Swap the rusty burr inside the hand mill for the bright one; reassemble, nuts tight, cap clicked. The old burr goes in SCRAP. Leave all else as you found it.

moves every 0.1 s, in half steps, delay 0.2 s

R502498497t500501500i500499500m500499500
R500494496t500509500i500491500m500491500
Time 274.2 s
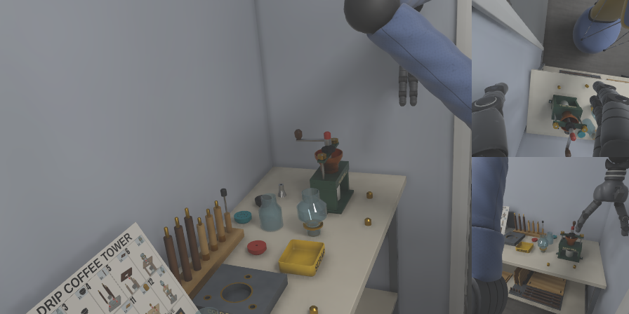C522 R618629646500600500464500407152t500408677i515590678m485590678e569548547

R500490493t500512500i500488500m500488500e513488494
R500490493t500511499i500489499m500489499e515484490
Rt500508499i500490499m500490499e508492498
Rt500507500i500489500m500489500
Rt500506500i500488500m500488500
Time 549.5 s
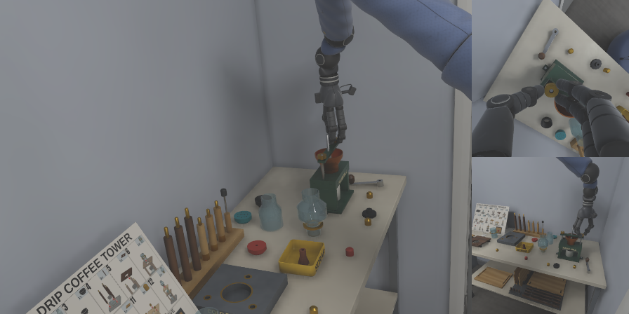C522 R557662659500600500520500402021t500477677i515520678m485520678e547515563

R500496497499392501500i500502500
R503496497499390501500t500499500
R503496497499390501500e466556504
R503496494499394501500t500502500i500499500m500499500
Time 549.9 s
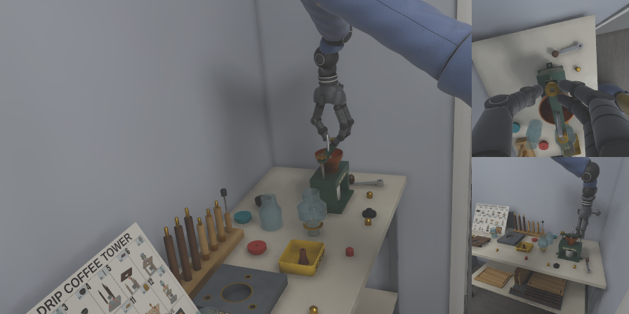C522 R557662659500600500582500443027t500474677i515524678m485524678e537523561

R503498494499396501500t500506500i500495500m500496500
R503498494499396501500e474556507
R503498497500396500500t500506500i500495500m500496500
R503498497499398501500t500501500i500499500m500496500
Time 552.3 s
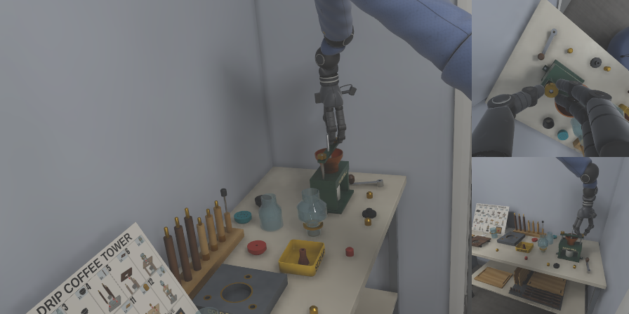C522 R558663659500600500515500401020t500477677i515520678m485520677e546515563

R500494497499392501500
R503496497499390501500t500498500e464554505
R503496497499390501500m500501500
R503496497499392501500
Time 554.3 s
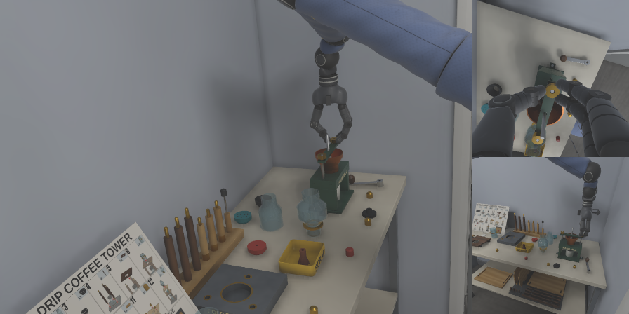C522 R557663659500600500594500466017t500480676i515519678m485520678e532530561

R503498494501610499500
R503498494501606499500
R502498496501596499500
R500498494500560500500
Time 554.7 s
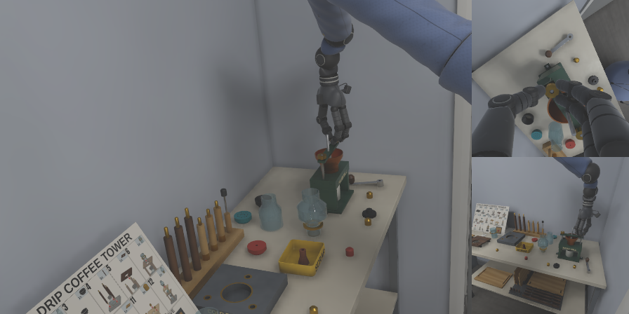C522 R557663659500600500540500408017t500480676i515519677m485519677e541520562

R500498494500522500500
hold
hold
R499498493500496500500t500505498i500498499m500497499
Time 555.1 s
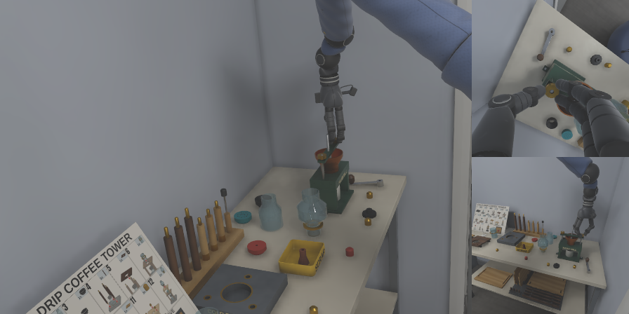C522 R558663659500600500504500400017t500480676i515519677m485519677e547515564

R500498494500488500500t500501500i500499500m500500501
R499496496500460500500t500499500i500502500m500502500e490522509
R499494496499430501500t500498500i500503500m500503500
R499494496499408501500t500497500i500504500m500504500
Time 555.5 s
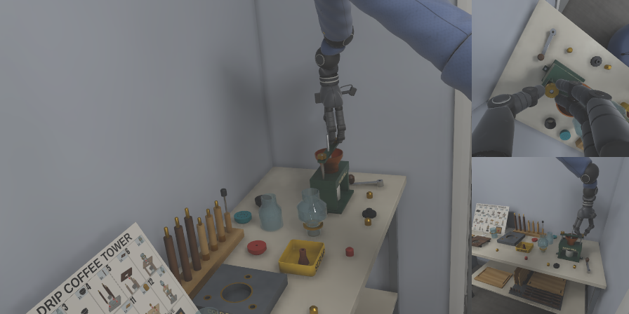C522 R558663659500600500510500401018t500478677i515519677m485520678e546515563

R500496497500396500500m500503500
R499496496500390500500t500498500
R502496496499390501500e464558505
R503496497499392501500t500499500
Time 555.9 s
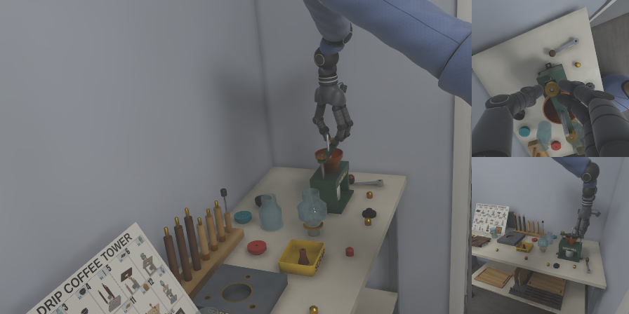C522 R557663659501600500572500430025t500475677i515523678m485523678e538522561

R503498497499394501500t500504499i500501500m500497500e474554507
R503498494499394501500t500506499m500496500
R503498494499396501500t500506500
R503496497500396500500t500504500m500496500
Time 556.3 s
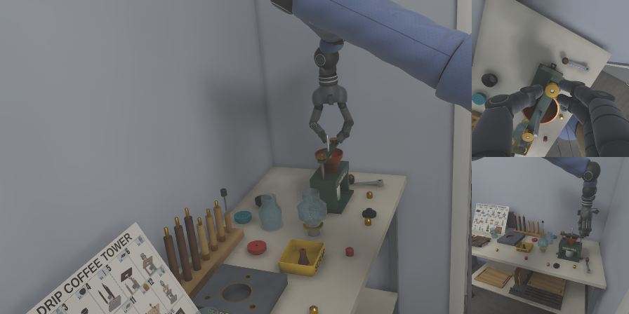C522 R557663658500600500600500503024t500476677i515524678m485522678e529532560

R503498497500400500500t500501500i500499500m500499500e485550511
R503498497499434501500t500504498i500496499m500496499
R503498497499480501500t500507497i500494499m500494498
R503498500500526500500t500508496i500494498m500493497
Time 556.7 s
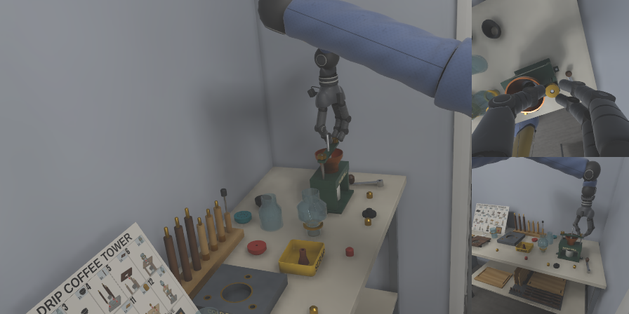C522 R557663658500600500573500569021t500480677i515524678m485521678e523543558

R503498500500562500500t500509497i500494499m500492498
R500498500500586500500i500496499m500492498
R500498500501600499500e532462514
R501498499503604500500
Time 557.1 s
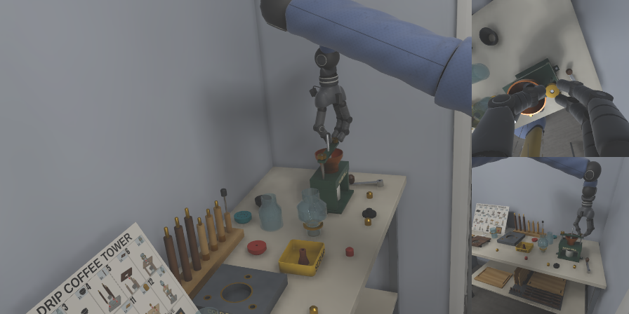C522 R557663658500600500588500548017t500480676i515520677m485520678e524541559

R501498499503606500500m500492497
R503498500501608499500
R503498497500608500500e546460518
R503498497501610501500
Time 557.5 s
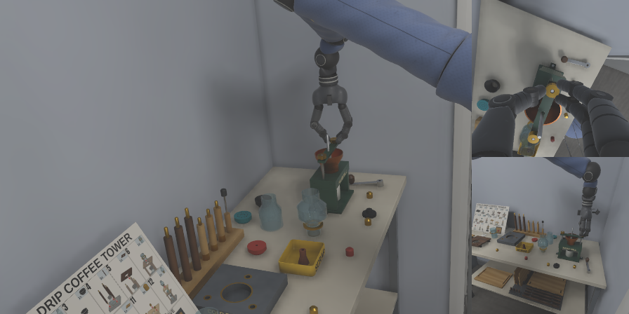C522 R557663659500600500596500473017t500481676i515520677m485520678e530531560

R504498496501610499500
R503498494501608499500e549466518
R502500496501604499500m500493498
R500498494500574500500t500504498i500499499m500497499
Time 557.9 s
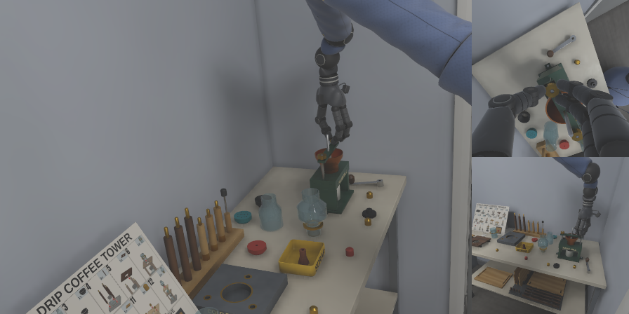C522 R557663659500600500547500412017t500480676i515520677m485519677e540521562

R500498494500530500500t500499500i500501500m500501500
R500498494500482500500t500499500i500502500m500502500
R499496496500444500500t500498500i500503500m500503500
R499496496500416500500t500498500i500504500m500504500
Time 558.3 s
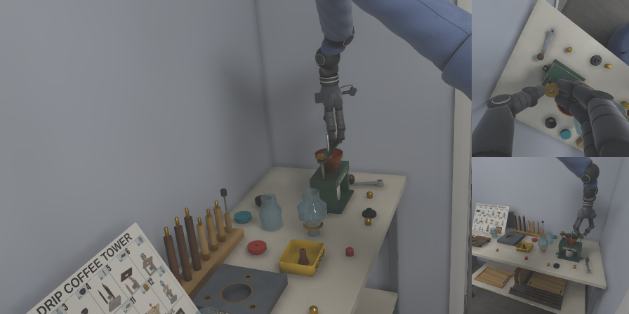C522 R557663659500600500507500400019t500478676i515521677m485520677e547515564

R500494497500398500500e459550502
R500494497500390500500i500501500
R503494497499390501500t500498500i500499501
R503496497499392501500t500498500i500500501e469558507
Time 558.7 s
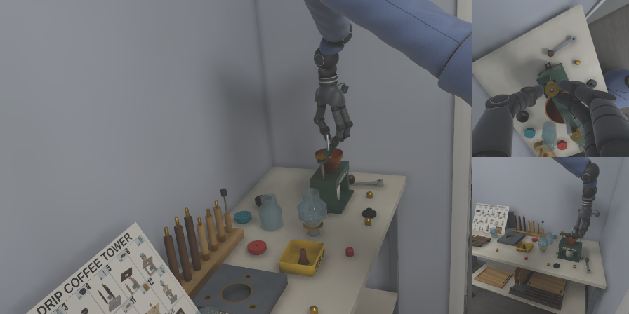C522 R557663659500600500566500425025t500476677i515525677m485523677e539521561

R503498497499394501500t500498500m500501501
R503498494499394501500t500505500i500496501m500496501
R503498494499394501500e477554507
R502498496500396500500i500495500m500495500
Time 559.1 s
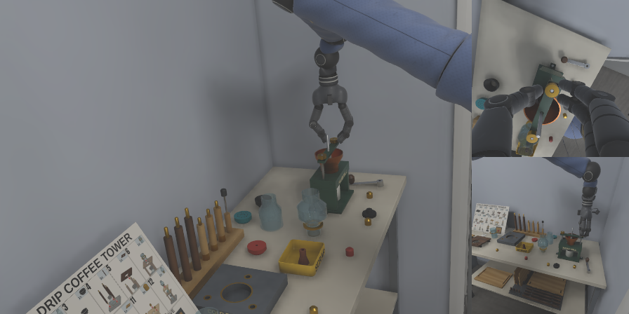C522 R557663659500600500600500495028t500474677i515524678m485524678e530532560

R502498496500398500500t500501500i500494500m500494500
R503496497499418501500t500502499i500498499m500498499
Rt500505498i500495498m500495498
R501498499500508500500t500509497i500493497m500494497e513498515
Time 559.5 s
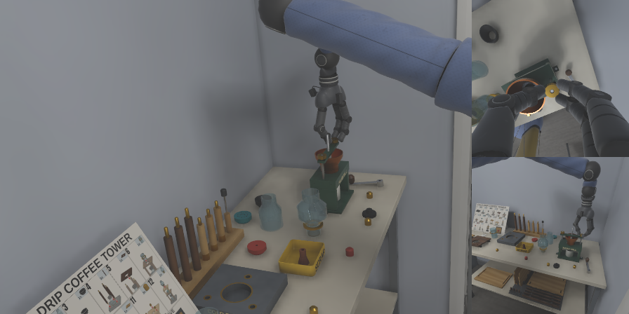C522 R557663658500600501576499565019t500479677i515520679m485520679e523543558

R501496499500550500500t500510497m500494498
R501496499500578500500m500493498
R501496499500596500500i500494498m500492497
R501496499503602500500t500509497e533460513
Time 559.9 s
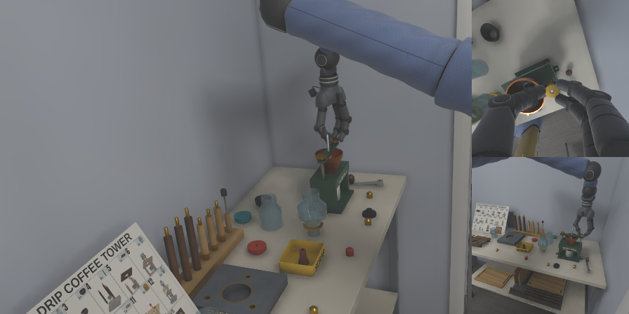C522 R557663658500600500585500553017t500480676i515519678m485520678e523542559

R501498499503604500500
R501496499501606499500
R501498499501608499500
R503498497501610499500e546460518
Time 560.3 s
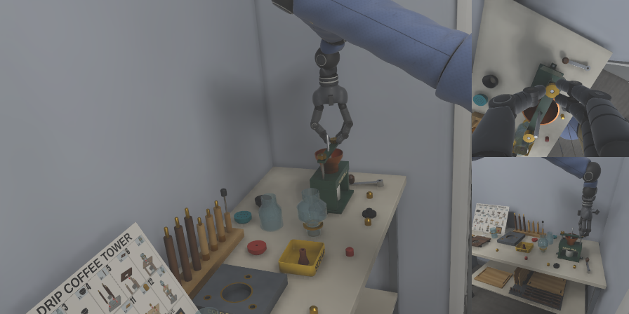C522 R557663659500600500598500481016t500480676i515519678m485519678e530532560

R503498497501610499500
R503498497500610500500
R502498496501606499500
R502498496501590499500t500506498i500496499m500495499
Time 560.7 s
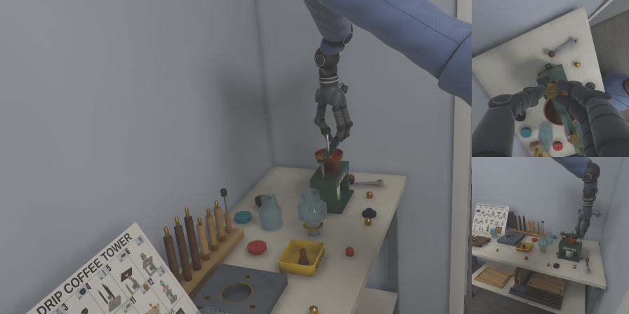C522 R557663659500600500554500416016t500480677i515519678m485519678e538522562

R500498494501548499500t500501500i500499500m500499500
R500498494500502500500t500499500i500501500m500501500
R497496494500458500500t500498500i500503500m500503500e488522508
R499494496500426500500t500497500i500504500m500504500
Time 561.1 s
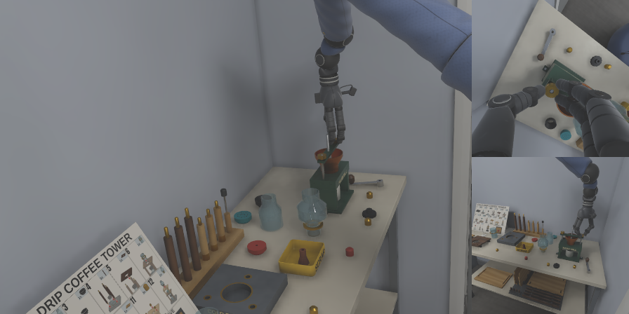C522 R558663659500600500507500400018t500479677i515519678m485519678e546516563

R499494496499404501500t500497499i500504500m500504500
R500496497499394501500i500503500
R501496499499392501500t500498500m500502500
R503496497499394501500e467554506
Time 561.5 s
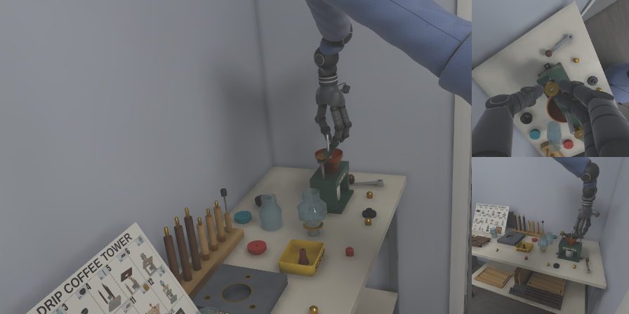C522 R557663659500600500559500419026t500475677i515523678m485523678e540520562

R504496496499394501500t500499500
R503498494499394501500t500504500i500496500m500496500
R503498494499396501500t500505500i500495500m500495500e474558507
R502498496499396501500t500505500i500495500
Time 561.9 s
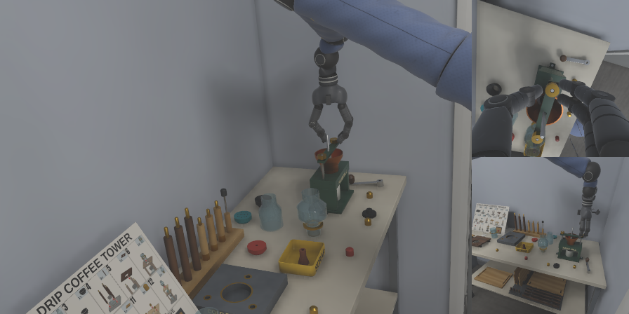C522 R557663659500600500599500486028t500474677i515525678m485525678e530531560

R503498497499396501500t500505500i500495500m500495500e483550508
R503498497500402500500t500505500i500499500m500501500
R503496497500438500500t500503499i500497499m500498499
R503496497499476501500t500506497i500495498m500495498
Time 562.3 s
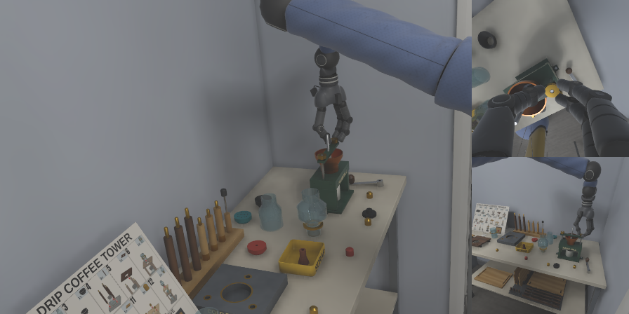C522 R557663658500600500581500558019t500479677i515520679m485520678e524541559

Rt500507496i500493497m500492497
Rt500506497i500495498m500493498
R503496497500504500500
R500496497501534499500t500507498
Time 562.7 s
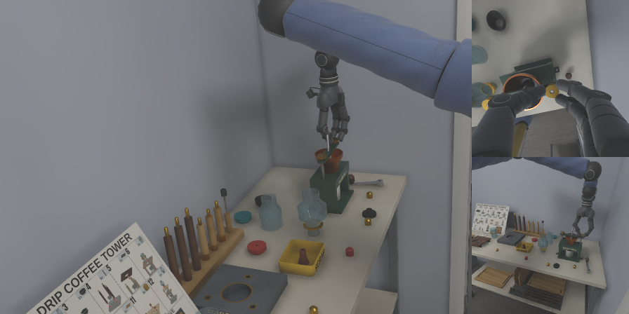C522 R557663658500600500568500573017t500480676i515519678m485520678e522545559

R500496497501568499500
R501496499501590501500e529466514
R501496499501600501500t500508497i500494498m500492497
R501496499501606499500t500509497m500491497e538458514
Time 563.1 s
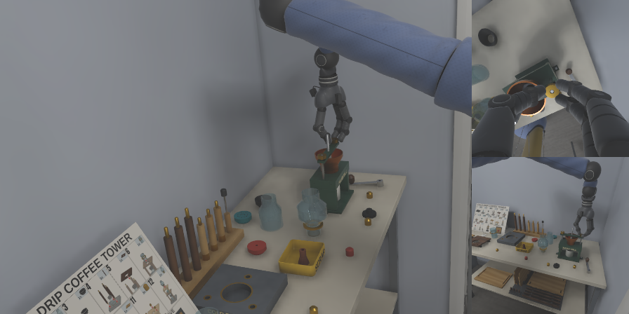C522 R557663658500600500589500547017t500480676i515519678m485520678e523542559

R501498499501606499500
R503498497503606500500
R502498496501608499500
R502498496500610500500e547460519
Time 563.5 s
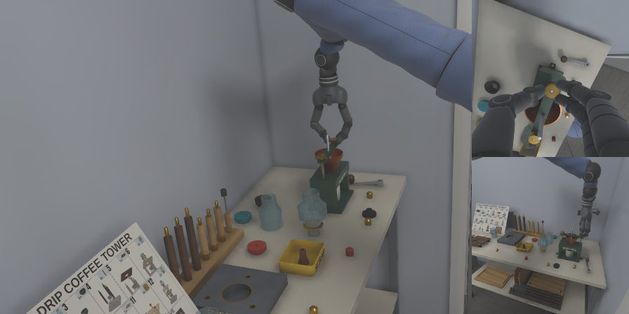C522 R557663659500600500596500471016t500480676i515519677m485520678e530532560

R502498496500612500500
R502498496501608499500
R502498496501602499500t500509497i500495499m500493498
R500498494501570499500t500504498i500498499m500497499
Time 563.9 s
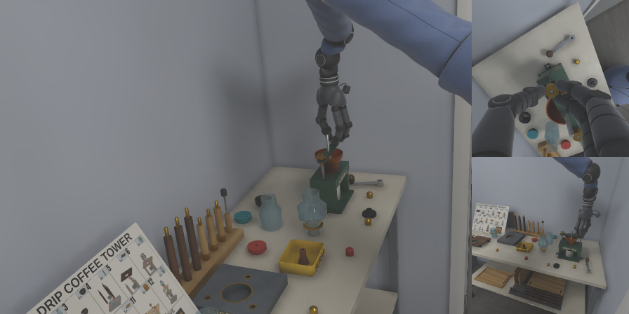C522 R558663659500600500545500411016t500480676i515518677m485519678e540521562

R500498494500526500500t500499500i500501500m500501500
R497496494500478500500t500498500i500502500m500502500e498514510
R497494497500440500500t500498500i500504500m500504500
R499494496500414500500t500497500i500504500m500505500
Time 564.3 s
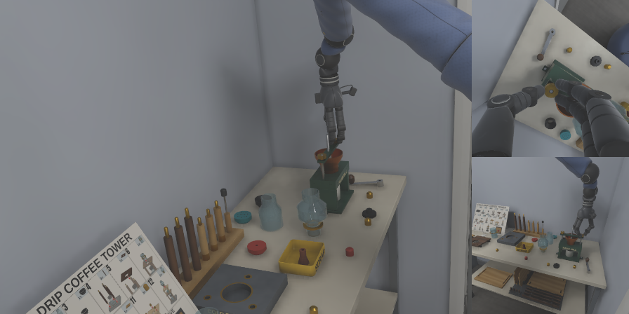C522 R558663659500600500508500400019t500478677i515519677m485520678e545516563

R500496497500398500500i500503500m500503500
R500496497499392501500t500498500
R503496497499394501500m500501500e469554507
R503496497499396501500t500499500
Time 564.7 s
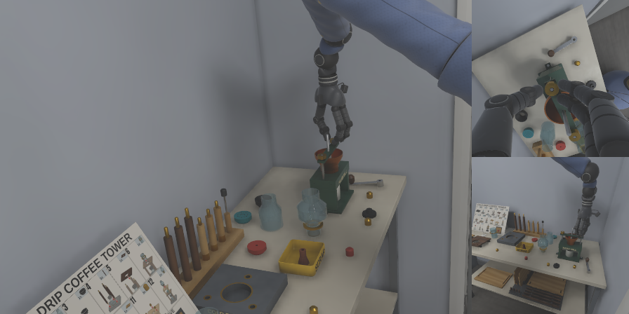C522 R557663659501600500567500426026t500475677i515523678m485524678e537522561

R502496496499396501500i500501500
R503498494499394501500t500505500i500496500m500496500e474556507
R503500494499394501500
R504498496500396500500t500505500m500496500
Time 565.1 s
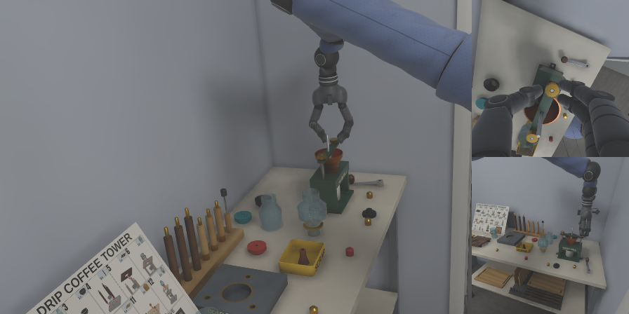C522 R557663658500600500600500495028t500474677i515524678m485525678e529533560

R502498496500398500500t500505500i500496500m500496500e483552508
R502496496499418501500t500501500i500500501m500501500
Rt500504498i500497499m500498499
R504498499500508500500t500507497i500494498m500494498
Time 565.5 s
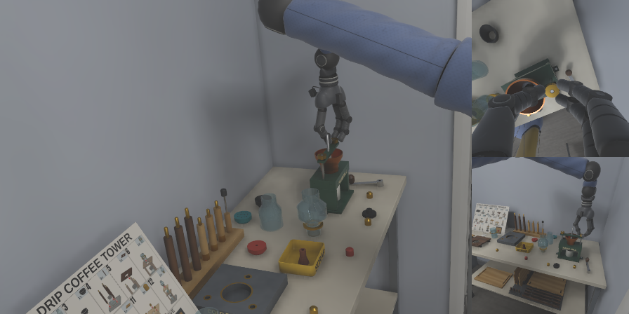C522 R557663658500600500576500565019t500480677i515521678m485521678e522543558

R503498500500550500500t500509496i500492497m500492498
R501496499500578500500i500494498
R501496499500594500500t500508497e532462514
R501498499501602499500t500509497i500494498m500493498
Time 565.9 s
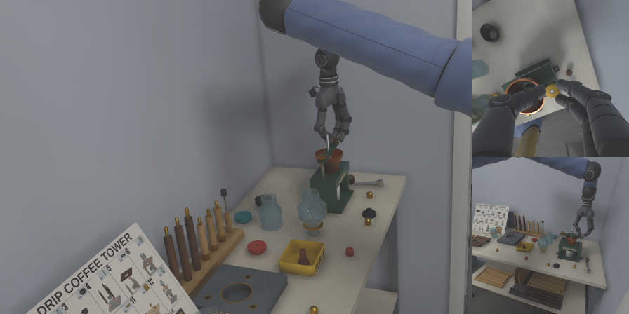C522 R557663658500600500585500553017t500480676i515519678m485520678e523543559

R501496499501606499500
R501498499503606500500
R503498497503604500500e542460516
R502498496501606499500
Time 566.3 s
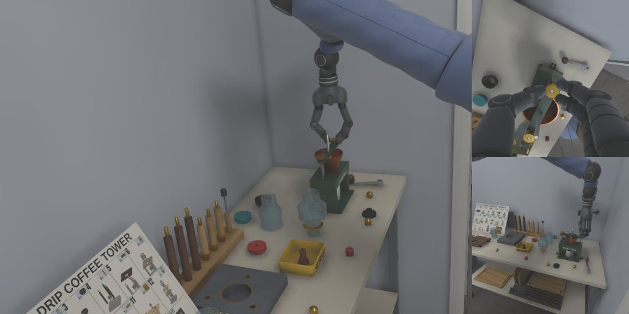C522 R557663659500600500598500481017t500480676i515519678m485520678e529534560

R502498496500608500500
R502498496500608500500
R503498494501606499500
R502498493501594499500t500507498i500496499m500496499e546472518
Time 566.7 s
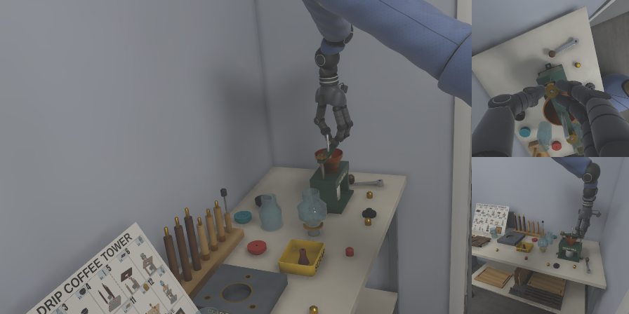C522 R557663659500600500556500417016t500480676i515519677m485519678e538523562

R500498494501554499500t500502500i500499500m500499500
R500498494500506500500t500499500i500501500m500501500
R497496494500462500500t500498499i500503500m500503500
R499496496500428500500t500498499i500504500m500504500
